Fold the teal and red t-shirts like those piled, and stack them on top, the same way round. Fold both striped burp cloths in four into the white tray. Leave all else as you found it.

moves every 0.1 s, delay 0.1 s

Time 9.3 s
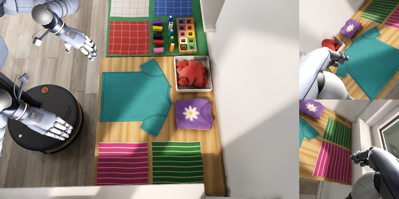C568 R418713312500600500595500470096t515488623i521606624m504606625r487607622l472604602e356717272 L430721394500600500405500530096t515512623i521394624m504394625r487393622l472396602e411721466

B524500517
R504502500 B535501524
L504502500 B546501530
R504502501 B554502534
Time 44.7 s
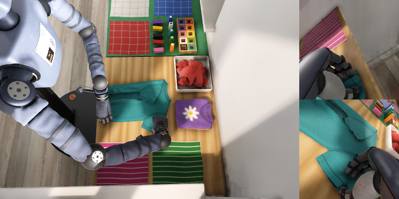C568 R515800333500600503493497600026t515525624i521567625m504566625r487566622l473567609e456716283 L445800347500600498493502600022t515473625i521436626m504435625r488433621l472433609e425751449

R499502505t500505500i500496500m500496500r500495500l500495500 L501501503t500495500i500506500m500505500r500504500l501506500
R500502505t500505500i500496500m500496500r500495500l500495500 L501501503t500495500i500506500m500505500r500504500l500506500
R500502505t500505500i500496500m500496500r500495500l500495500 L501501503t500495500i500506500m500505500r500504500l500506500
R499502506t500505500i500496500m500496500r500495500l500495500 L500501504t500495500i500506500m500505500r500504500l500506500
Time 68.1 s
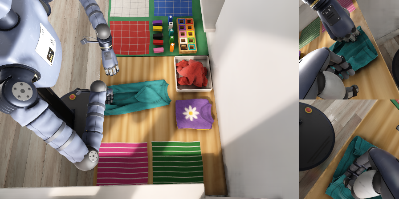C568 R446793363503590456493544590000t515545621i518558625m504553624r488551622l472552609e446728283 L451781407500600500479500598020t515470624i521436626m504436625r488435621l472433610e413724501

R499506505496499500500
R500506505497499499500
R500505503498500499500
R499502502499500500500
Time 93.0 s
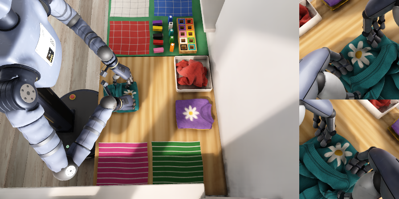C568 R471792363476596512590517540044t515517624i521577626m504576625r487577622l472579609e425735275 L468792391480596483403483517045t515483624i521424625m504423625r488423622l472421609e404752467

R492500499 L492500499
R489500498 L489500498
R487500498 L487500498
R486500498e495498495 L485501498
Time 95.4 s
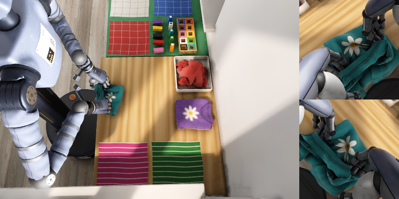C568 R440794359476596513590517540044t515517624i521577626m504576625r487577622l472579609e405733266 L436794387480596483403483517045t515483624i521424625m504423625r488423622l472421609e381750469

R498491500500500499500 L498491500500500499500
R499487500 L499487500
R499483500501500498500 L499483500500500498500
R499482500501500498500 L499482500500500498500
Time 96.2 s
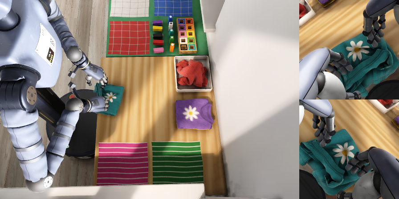C568 R438785359479597514590514540044t515517624i521577626m504576625r487577622l472579609e404731264 L435785387483597483403486517045t515483624i521424625m504423625r488423622l472421609e380750469

hold
hold
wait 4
R500499500500500499500t500501500i500498500r500498500l500499500 L501499500t500498500i500501500r500501500l500502500
R501494500501503498500t500509500i500490500m500491500r500490500l500491500e500497498 L504494500499503498500t500490500i500509500m500509500r500509500l500506500
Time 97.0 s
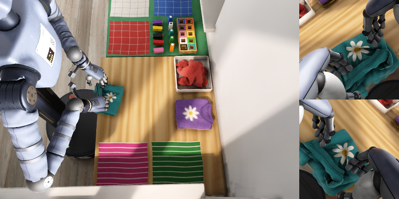C568 R438785359479597514590514540044t515517624i521577626m504576625r487577622l472579609e404731264 L435785387483597483403486517045t515483624i521424625m504423625r488423622l472421609e380750469

R502489499502505497500t500504500i500498500m500499500r500494500l500494500e497497497 L508489499499505496500t500496500i500502500m500501500r500506500l500505500
R504489498502506496500t501514498i500493498m500497499r500495500l500495500e494498498 L511489499499506495500t501487498i500506499m500503500r500505500l501505500
R505493498501506495500t500503500i500495500m500495500r500496500l500495500 L512492499499506495500t500496500i500505500m500505500r500505500l501506500
R507497499501505495500i500496500m500496500l500496500 L513496500499505496500i500504500m500504500l500505500
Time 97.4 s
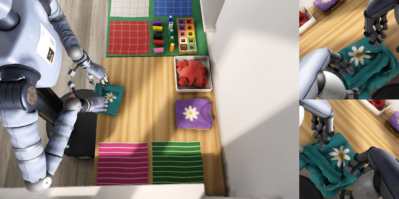C568 R440782359484597517593510535032t516525624i521571625m504573625r487570622l472572609e403730263 L438782386486597482403490523032t516475624i521429625m504427625r488430622l472427609e383750470

R509500500501505496500t499500501i500498500m500496500 L515500499498505496500t499501501i500503500m500505500
R512502500501506496500t500504499i500497499 L518502499498506495500t500495499i500503499m500501500
R514503500501506495500t501516496i500492498m500496499 L520503499498506495500t501484496i500508498m500504499
R513504500502505495500t500502500i500500501m499500500 L519504498498505496500t500498500i501500500m500501500
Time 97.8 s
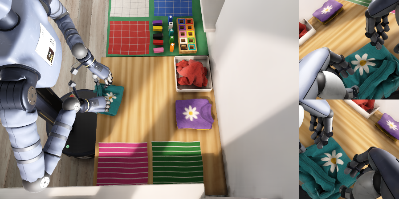C568 R444781358492598519596503527023t515528624i521565625m504567625r487566622l472568609e401731264 L444781386491598481405497531023t515471624i521435625m504433625r488434622l472432609e388749473

R512505500501505496500t500506499i500497500m500498500 L517504498498505496500t500495499i500502500m500502500
R510505499500504497500t499492502i500504501m500500501 L513505499499504496500t499509502i500496501m500500501
R507505500501503497500 L509506500499502497500e508497505
R503506500501502497500 L505506500499501498500e504498504
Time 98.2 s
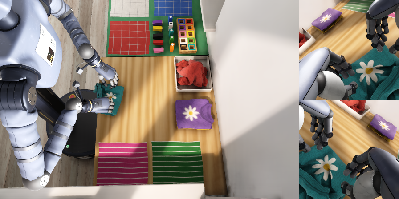C568 R449783358499598521598497520014t515535623i521562625m504565625r487566622l472568609e399733266 L452783385496598480408504538014t516465623i521437625m504435625r488434622l472432609e393749475

R501507500 L502507500499501499500
R500509500500501499500 L500509500499501499500
R500510500 L500510500
R499512500500500499500 L500511500500501499500
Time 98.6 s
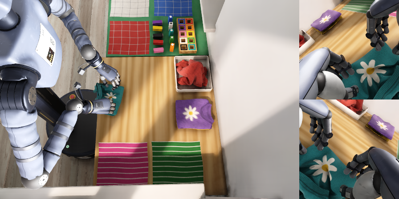C568 R450786358502598522598494518021t515529624i521565625m504566625r487566622l472568609e398734267 L454787385497598479409506540022t515471624i521435625m504434626r488434622l472432609e394748476

R500513500500500498500 L500513500
R500514500 L500514500499500499500
R500515500 L501515500499500499500
R500516500500501500500e500503503 L501516500
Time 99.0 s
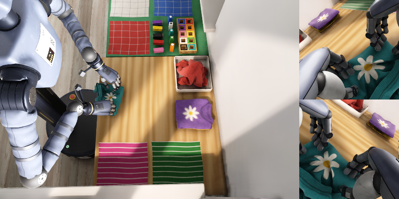C568 R450792358504597522598492518021t515529624i521565625m504566625r487566622l472568609e396735268 L454792385498598478409508541022t515471624i521435625m504434626r488434622l472432609e392748476

R500515500 L500515500
R500509500 L500509500
L500503500
Lr499499500
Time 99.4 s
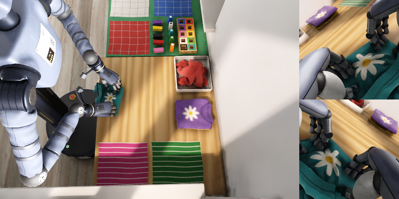C568 R451797358504597522598492517021t515529624i521565625m504565625r487566622l472568609e395736269 L454798385499598478409508541022t515471624i521435625m504434626r488435622l472432609e391748476

R500502500t500499501r501500499
hold
R501501500 L501501500
R503501499 L504501500
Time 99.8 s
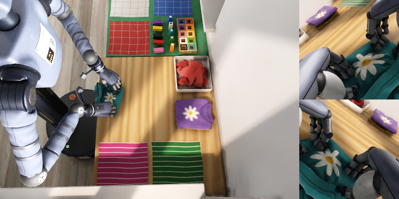C568 R451798358504597522598492517021t515529625i521565625m504565625r488566621l472568609e395736269 L454798385499598478409508541022t515471624i521435625m504434626r487434621l472432609e391748476

R507501499 L507501499m500501499
R510501499500499500500r499501501 L509501499r500499500
R511501499 L511501499500499500500
R512501498 L512501500
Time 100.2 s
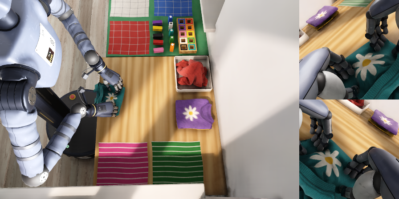C568 R453798358504597522598492518022t515528625i521565625m504565625r488566621l472568609e397737269 L456798385499598478409508541022t515472624i521435625m504435624r487435621l472432609e393749475

R513501499 L513501500m501499501
R514501499500499500500m500502501 L513500500500499500500
R516501500 L515500500
R518501500500499500500 L516501500500499500500
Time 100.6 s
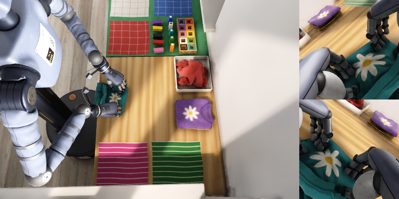C568 R459797358504597522598491519022t515528625i521565625m504565625r487566622l472568609e400737269 L461798385499597478408508539022t515472624i521435625m505435625r487434621l472432609e396749474

R520501500500498500500t500500499 L518501501500498499500m499499500
R522501500500497500500 L519501501500497500500r500499501
R524501500500497500500t500501499e521497500 L521501501500497500500
R525501500500497500500 L522501500500497500500
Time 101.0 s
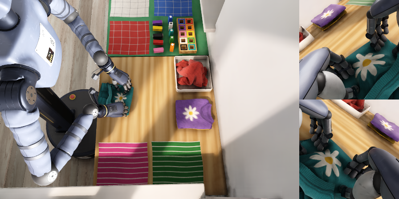C568 R467798358504597523597491522022t515528624i521565625m504565625r487566622l472568609e406737270 L469798385500598478407508536022t515472624i521435625m504435625r487434622l472432609e400750472

R525501499500496500500 L521501500500496500500e513501494
R523501500500496500500r500501500 L519500501500496500500m500500501r501499500
R521501500500497500500i500499500m499500500r500495500l500495500 L517501501500497500500
R519501501500498500500t500505499i500497499m500498499r500494500l500494500 L516501500500497500500t499500501
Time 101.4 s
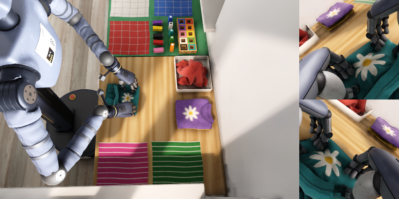C568 R477798358502597523596491527021t515529624i521565625m504565625r487566622l472568609e415735271 L478798385501598478405508532022t515472624i521435625m504435625r488434622l472432609e406750470

R517501500500498500500 L515501500
R516501500500497500500 L514501501500498500500t499500500m500499500r499499501
R515501500l500499500 L513501501500497500500
R514501501500498500500t500500501m500501501 L512501500
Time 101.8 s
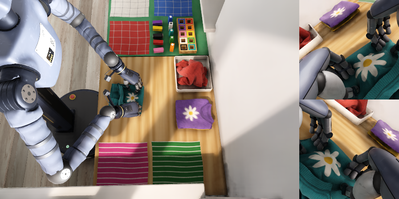C568 R484798359502597522595491531014t516533623i521563624m504562624r487560621l472562609e420735272 L484798386502598478404508528023t515472625i521435625m504435626r488434622l472432609e409751467

R511501501500498500500r500499500l500499500 L510501500500498499500
R506500500t500499501i500500501 Lr500499500
R502501500m500500501r500498500l500498500
hold
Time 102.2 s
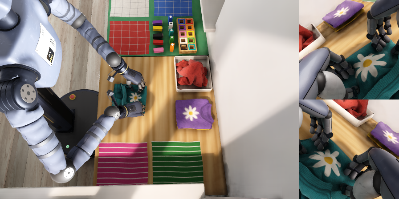C568 R488798359501597522594491532015t516532624i521563625m504562624r487559621l472561609e424734272 L487798386503598478404509526023t515472625i521435625m504435625r488434622l472432609e411751465

Ri500499500m500500501r500498500l500498500 Lr499499500
Lt500499499
Lr499499499
R500497500501501501500r500499500l501499500 L500497501499500501500
R500491500503502503500 L500493502497500503500
R500488501504504504500r500499500l500499500 L500491503496500504500m500501500r501504500l500504500
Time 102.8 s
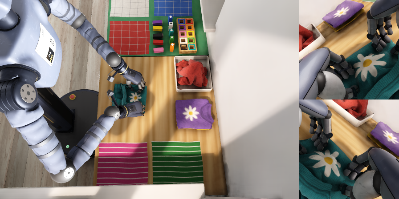C568 R488797359501597523594492532014t516531624i521562625m504561625r487557622l472559609e424734272 L487797386503597478404508526022t515471624i521435625m504434625r487433621l472432609e411751466

R500490502504505504500m500499500 L499492504496499504500t501495499i500502499m500502499r501506501l500505500
R498494505504506503500m500499500 L498494504496498503500t501493499i500503500m500503499
R498496508504508502500t499497500i500504500m500504500r500509500l499510500 L497496503495498502500t501495499i500502500r500503500
R497498511505509502500l500510500 L496499503495498502500t500504502i500498501m500498501r500496500l500496500
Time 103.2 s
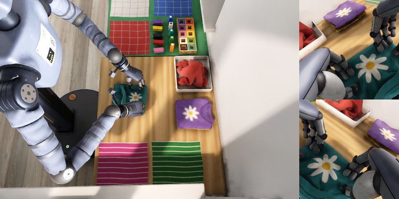C568 R488793360498596529597495525014t516531624i521562625m504561625r487556622l472558609e423733272 L486794387498596472403505524016t515467623i521436624m504436625r488438622l472437609e411750468

R496499512505509502500 L495500503496498502500t499506502
R495501509503508502500t500499500r500503500e494509508 L496501502497498502500
R495503506503506501500 L496502501497499502500t500502500
R494506503502504501500 L496504501498499502500
